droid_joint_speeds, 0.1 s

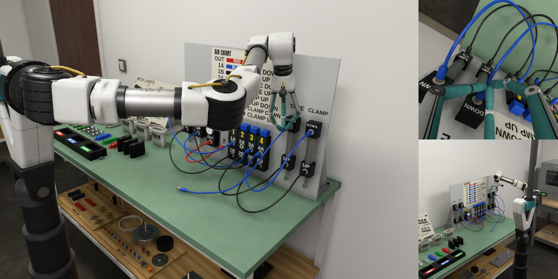R joints 85 49 -69 78 77 -94 -65, 713 -411 287, 24 1 -97, -2 100 0, 2, tips 0 -10 199, 10 3 202, 2 2 198. Torso joints 495. Base. Camera -223 -933 668, 67 63 -38, 69 -72 1

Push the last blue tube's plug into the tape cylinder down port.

[0.00, 0.01, 0.00, 0.01, 0.00, 0.00, 0.00, 0.90, 0.000, -0.028, 0.001, 0.037, 0.024, 0.002, -0.042, 0.027, 0.004, 0.000, 0.000, 0.000, 0.00]
